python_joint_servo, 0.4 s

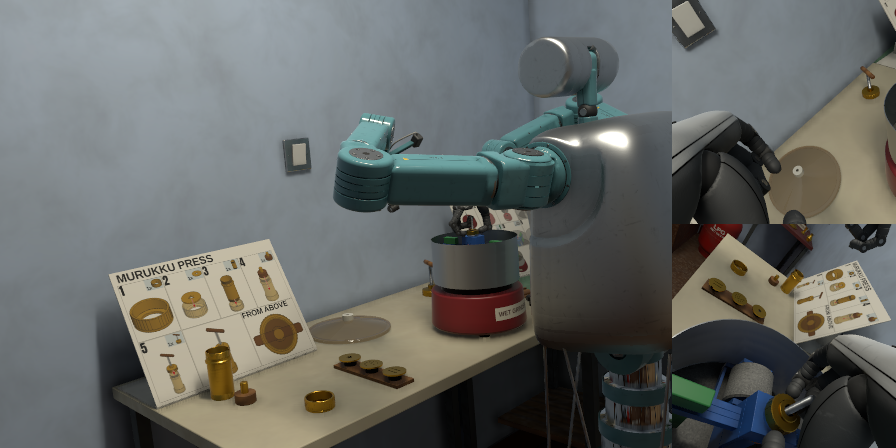R joints 123 38 -115 119 96 -36 10, 427 -51 226, 0 -1 -100, 36 93 -1, 21, tips 17 21 107, 17 72 108, 7 43 73. L joints 113 71 -84 125 90 -67 48, 450 217 326, -7 -25 -97, -97 25 0, 25, tips 16 -19 106, 16 -75 108, 6 -43 74. Torso joints 285. Base. Camera -634 1283 528, 76 -64 -14, -65 -75 -10
right.servo_j([2.143, 0.658, -2.010, 2.079, 1.680, -0.635, 0.183])
right.gripper.move(0.021)
right.move_thumb(0.017, 0.021, 0.107)
right.move_index(0.017, 0.072, 0.108)
right.move_middle(0.007, 0.043, 0.073)
left.servo_j([1.975, 1.233, -1.469, 2.179, 1.578, -1.165, 0.839])
left.gripper.move(0.025)
left.move_thumb(0.016, -0.019, 0.106)
left.move_index(0.016, -0.075, 0.108)
left.move_middle(0.006, -0.043, 0.074)
torso.move(0.285)
base.move(0.000, 0.000, 0.000)

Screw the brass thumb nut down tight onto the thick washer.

right.servo_j([1.774, 0.579, -1.584, 1.734, 2.110, -1.147, -0.900])
right.move_middle(0.007, 0.044, 0.074)
left.servo_j([1.979, 1.235, -1.466, 2.180, 1.582, -1.168, 0.838])
torso.move(0.284)
